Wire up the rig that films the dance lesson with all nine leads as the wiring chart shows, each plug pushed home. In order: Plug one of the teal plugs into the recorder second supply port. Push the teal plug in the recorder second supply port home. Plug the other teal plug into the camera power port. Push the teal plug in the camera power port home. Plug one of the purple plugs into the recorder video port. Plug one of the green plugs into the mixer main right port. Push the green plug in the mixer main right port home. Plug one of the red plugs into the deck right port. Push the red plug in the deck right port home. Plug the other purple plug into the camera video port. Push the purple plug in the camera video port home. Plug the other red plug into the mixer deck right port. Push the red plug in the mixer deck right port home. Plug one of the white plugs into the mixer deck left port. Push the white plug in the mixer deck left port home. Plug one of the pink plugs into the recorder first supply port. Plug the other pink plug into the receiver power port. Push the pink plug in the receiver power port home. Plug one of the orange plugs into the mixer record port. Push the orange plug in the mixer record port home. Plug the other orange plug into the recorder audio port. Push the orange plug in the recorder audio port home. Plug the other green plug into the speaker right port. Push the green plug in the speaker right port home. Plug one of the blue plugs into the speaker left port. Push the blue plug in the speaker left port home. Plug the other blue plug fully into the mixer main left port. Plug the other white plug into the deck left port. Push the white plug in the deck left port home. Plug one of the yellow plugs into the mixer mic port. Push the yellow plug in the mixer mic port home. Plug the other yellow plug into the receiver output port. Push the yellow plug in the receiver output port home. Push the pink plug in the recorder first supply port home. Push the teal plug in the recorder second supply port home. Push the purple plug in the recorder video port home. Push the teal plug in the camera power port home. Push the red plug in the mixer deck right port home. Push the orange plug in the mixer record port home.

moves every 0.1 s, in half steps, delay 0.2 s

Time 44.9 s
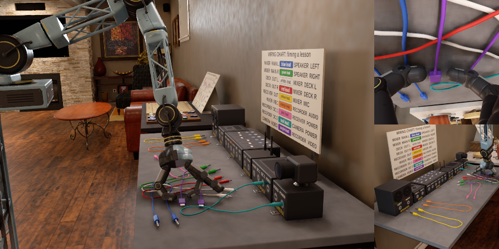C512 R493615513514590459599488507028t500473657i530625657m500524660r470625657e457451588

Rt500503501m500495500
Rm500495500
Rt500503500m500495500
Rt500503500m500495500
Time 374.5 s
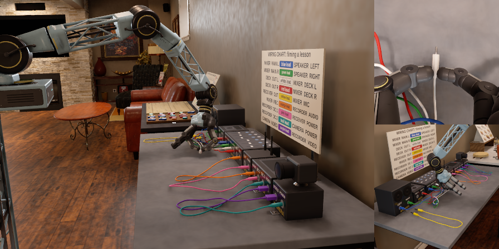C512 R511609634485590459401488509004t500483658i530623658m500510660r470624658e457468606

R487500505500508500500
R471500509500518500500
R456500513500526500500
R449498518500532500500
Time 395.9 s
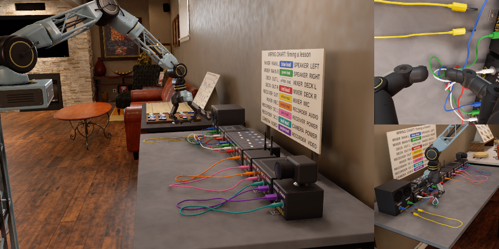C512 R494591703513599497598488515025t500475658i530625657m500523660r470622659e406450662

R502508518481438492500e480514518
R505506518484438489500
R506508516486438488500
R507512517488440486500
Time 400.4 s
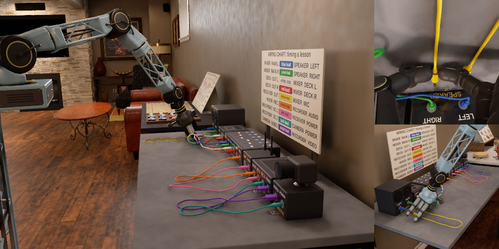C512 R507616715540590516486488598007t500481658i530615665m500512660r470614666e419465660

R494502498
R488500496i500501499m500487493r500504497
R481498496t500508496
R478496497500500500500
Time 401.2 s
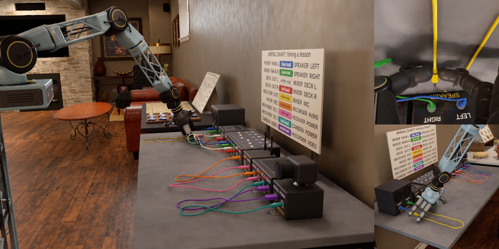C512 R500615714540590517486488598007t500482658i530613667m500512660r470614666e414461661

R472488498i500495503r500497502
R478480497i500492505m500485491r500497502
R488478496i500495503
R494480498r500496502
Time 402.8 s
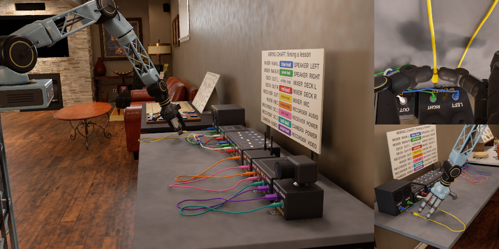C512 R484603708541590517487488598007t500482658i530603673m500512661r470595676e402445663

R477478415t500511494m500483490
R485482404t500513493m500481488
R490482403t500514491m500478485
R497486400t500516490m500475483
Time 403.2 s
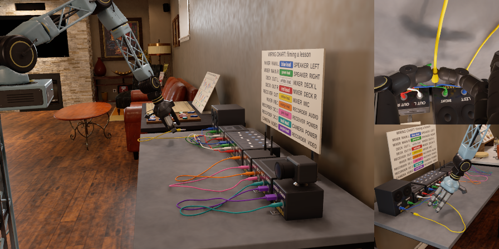C512 R479598691541590517487488598007t500482658i530603673m500512661r470594676e400434657

R502490399i500504497m500476484
R510494399t500512492i500504498m500480488r500498501
R516496401t500510494m500485491
R522500403r500499501e554484440
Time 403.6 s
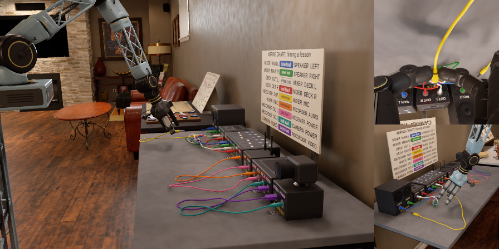C512 R479596670541590517487488598007t500482658i530603674m500512661r470594676e406428649

R525502402e558488435
R526502401m500483490r500501500e555490436
R526500404t500512492m500481488e551492438
R527502406t500514491m500478486e549494437
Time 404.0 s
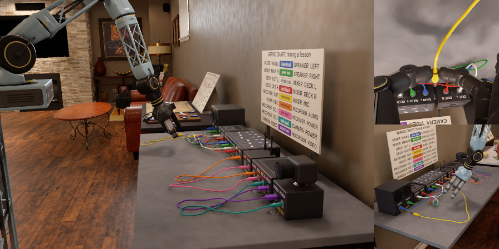C512 R484596650541590517487488598007t500482658i530607671m500512661r470594677e417425636

R530504411t500512492m500481488e549498437
R534506416t500511493i500499500m500483490r500499500e548502436
R537506426e546504437
R542508434t500510494i500499501m500485491e543508439
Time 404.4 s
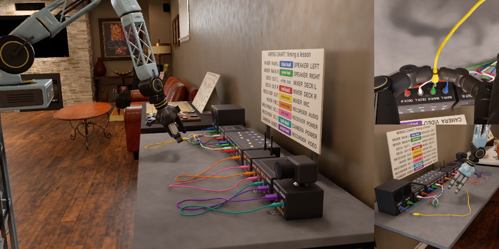C512 R490597631541590516487488598007t500482658i530606671m500512661r470594677e427424623

R543508439i500496502r500501500e540510443
R544510445e539512444
R544510451i500499500e536512445
R546512452i500498501e535514444
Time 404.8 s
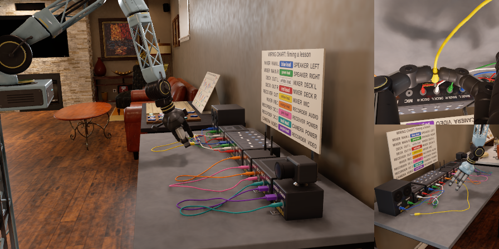C512 R499599618541590516487488598007t500482658i530602673m500512661r470594677e436426611

R547510455i500497501e533516443
R545510456502500501500e533516440
R546514462i500497501e533518435
R547516472504498501500i500496502r500500499e535524432
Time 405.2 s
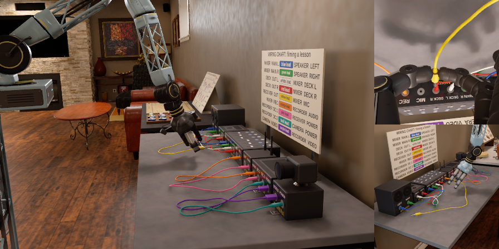C512 R509601608540590517487488598007t500482658i530599674m500512661r470594677e443430599

R545518481507498500500e535526426
R545518488509498501500t500511493m500483490e534530421
R545520492509498501500t500510494i500498501m500484491e532532420
R538516495509498501500t500512493m500482489
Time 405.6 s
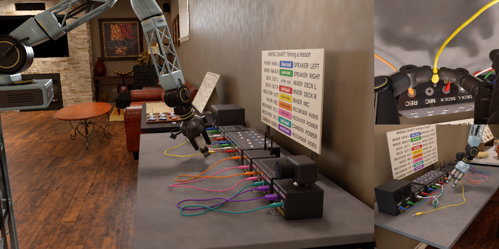C512 R519605604539590520486484598007t500482658i530596676m500512661r470594676e450435584

R528512498507498500500t500513492i500499500m500479487
R516506499t500515490m500477484
Ri500499500m500477485r500500501
Rt500511492i500497501m500482489r500497502
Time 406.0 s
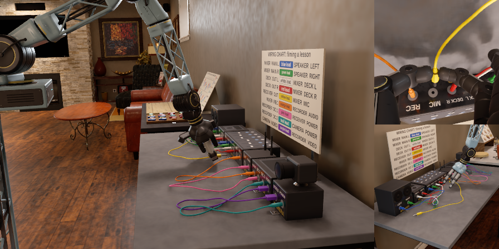C512 R525608603539589525485480597007t500482658i530594677m500512661r470594676e454440572

Rt500510494i500498501m500485491r500498501
R503498500i500499500r500499500
R522492501501502498500i500501499
R540490502501504498500
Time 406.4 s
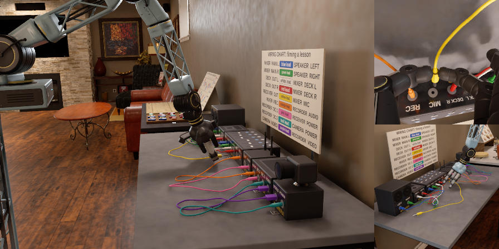C512 R525608604539589525485479597007t500482658i530592677m500512661r470592677e454440572

R542496503
R533502501
R522504503i500501500r500501500
R513504502m500484490
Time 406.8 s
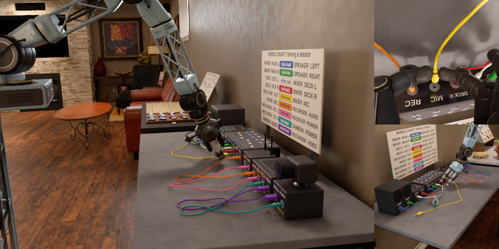C512 R533607604540588525487479597007t500482658i530593676m500512661r470593677e456443567

R507504500
hold
hold
R509498501
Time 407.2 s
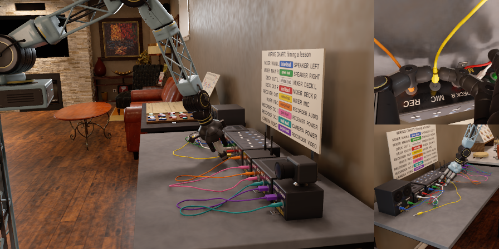C512 R535607604540588525487479597007t500482658i530594676m500512661r470594677e456445566

R516498501
R518500503
R516500501t500512493i500501500m500481488r500501500
R518498503t500514492m500478486
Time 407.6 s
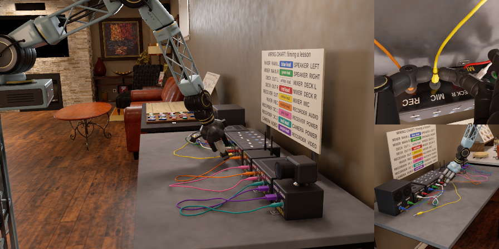C512 R537607605540589524487479597007t500482658i530594676m500512661r470594677e457446564

Rt500516491m500475484
Rt500517489m500473481
R506500499t500519488m500470479
Rt500520487m500469477
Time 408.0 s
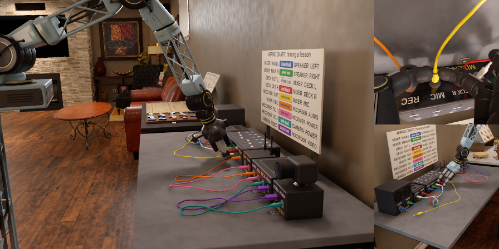C512 R538607605540588524487479597006t500482659i530595676m500512661r470595677e457446563

Rt500517489i500504498m500473481r500504498
R501502498t500509494i500516491m500486490r500515491
R500502500t500502498i500521488m500499497r500524485
Rt500500499i500520487m500503499r500521486
R493504500500498497500t500499499i500515488m500503499r500515489
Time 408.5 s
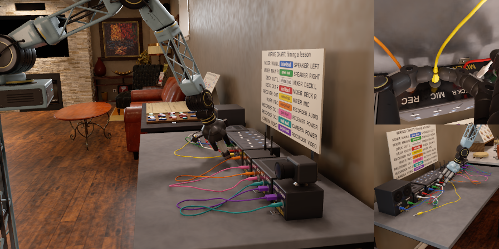C512 R538607605540588524487479597006t500483659i530604672m500513661r470603672e457446564

R486506500499496492500t500499500i500510491m500503500r500509493
R483508503495494487500m500501500
R485508504495492482500
R490506503496494485500
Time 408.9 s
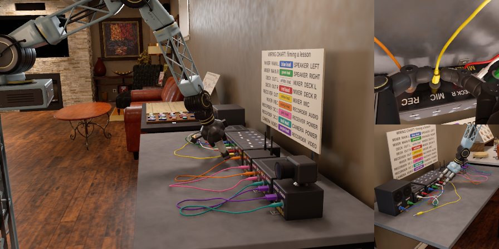C512 R537608605543587524484480597010t500483657i530622658m500516660r470623658e456445576

Ri500501500
hold
hold
Rt500499501
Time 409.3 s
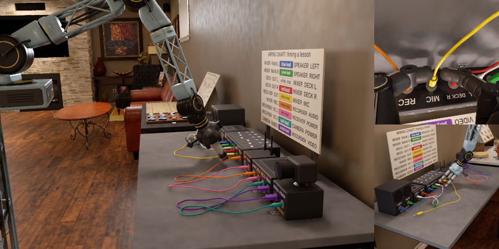C512 R535609605549584524480484597010t500482658i530626656m500516660r470625657e454445588

hold
hold
R499498502
hold
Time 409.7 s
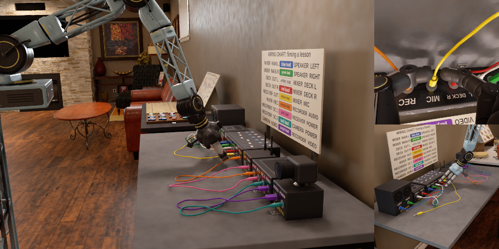C512 R535609605549584524480484597011t500482658i530625657m500516660r470625657e454445588

hold
hold
R504500498t500502499m500498500
R505500496t500505499m500495500
hold
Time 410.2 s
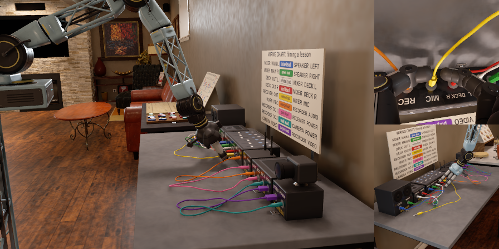C512 R535609606549584524480484597011t500482658i530625657m500516660r470625657e454445588

R502500497t500505500m500495500
Rt500504500m500495500
Rm500495500
R507498500t500498500m500494500
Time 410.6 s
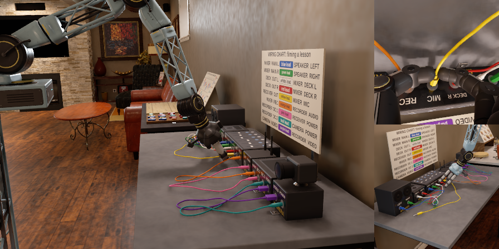C512 R536609605549584524480484597001t500486658i530625657m500511660r470625657e455445587

R514498500t500503498i500499501m500494496
R519500501t500504498i500498502m500493496r500498502
R523500502t500505498i500496503r500497503
R525498503t500505498i500496503m500493496r500496503
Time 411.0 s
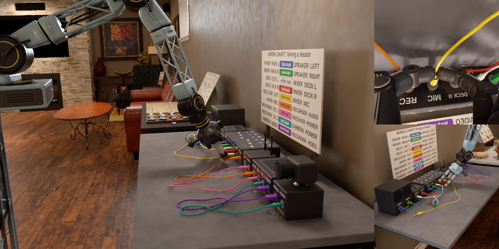C512 R536609605549584524480484597000t500486658i530625657m500509660r470625657e455446586

R528496502i500497503m500492496r500496503
R520500502t500505498i500494505m500491496r500497502
Rt500505498i500494505m500490495r500494504
Rt500506497i500496503m500489494r500494504
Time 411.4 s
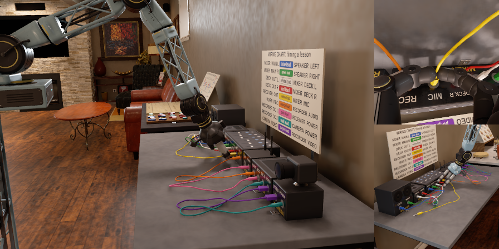C512 R539608605549584523480485597000t500488657i530620661m500510660r470620661e455446585

R512500501
Ri500498501m500488494r500497503
R514500500t500507496i500497502m500487493r500497502
R519500501i500496503m500486493r500497502
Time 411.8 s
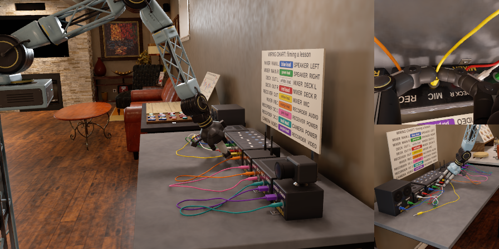C512 R539608605549584523481485597000t500488657i530616664m500510660r470614665e455446586

Rt500508496i500495503r500497502
R518496503i500495503m500485492r500498501
R516498501
R516502501t500509495i500497502m500484491r500498501
hold
Rt500510495i500496502m500482490r500498502
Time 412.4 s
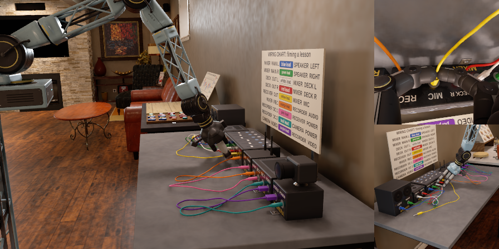C512 R540608605549584523481485597000t500488657i530611667m500510659r470609668e455447586

R516500501
Rt500510494i500496503m500481489r500497502
hold
Rt500511493i500496503m500480488r500497501
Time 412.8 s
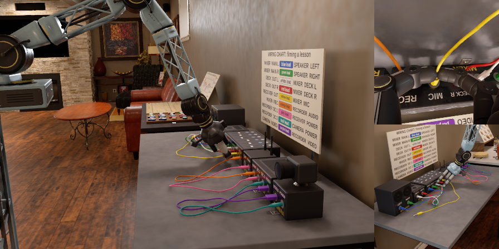C512 R540609605549584523481485597000t500489657i530609669m500510659r470607670e455447586

Rm500479488
R512500501t500507495i500500499m500485491r500503498
R504500501t500497500i500509494m500499497r500511493
R499498502t500488502i500515489m500511500r500518488
R498496503t500486501i500514490m500514501r500517488
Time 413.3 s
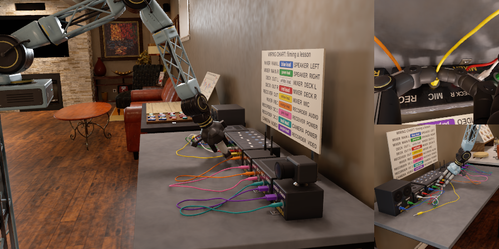C512 R540609605549584523480485597000t500488657i530608669m500510659r470606670e455446586

R496492502t500486502i500510492m500514502
R497488498t500487501m500507501
R495480494t500490501m500502500
R492472497t500492502
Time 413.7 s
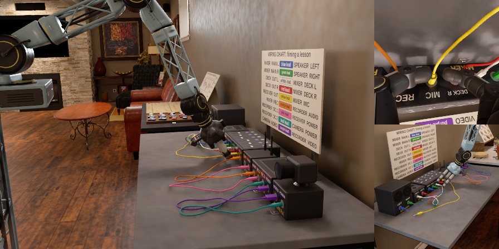C512 R539607606549584524480485597022t500477657i530623658m500523660r470624658e455445586

R486458517500496500500t500497501m500499500
R479444544500492500500t500503500
R473444574499486502500t500505499
R472456595498484503500
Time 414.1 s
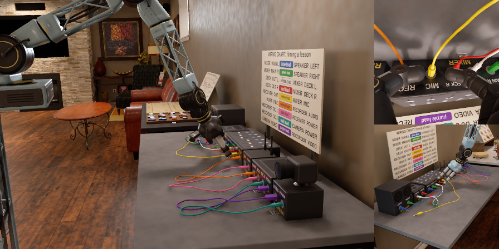C512 R537600608549584524478485596031t500469658i530624657m500523660r470624658e451437586

R472476610499482504500t500503500
R470492616499480504500
R470498616498480503500
R470498616498480503500
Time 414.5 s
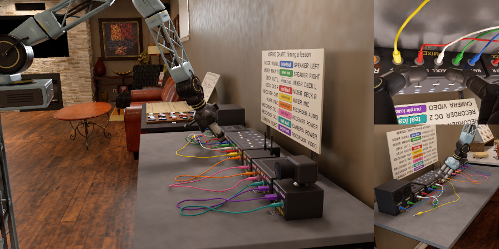C512 R530592629544585529467485593025t500474658i530625657m500523660r470624658e447432590

R468500619498480503500
R470500616498480503500
R470500616498480503500
R470500616498478503500
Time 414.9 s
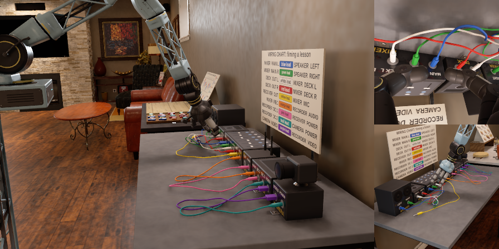C512 R524592654537587533454486588025t500475658i530625657m500523660r470624658e447435596

R468500615498478503500
R471500614499480502500
R469500617499480502500
R469500617499480502500
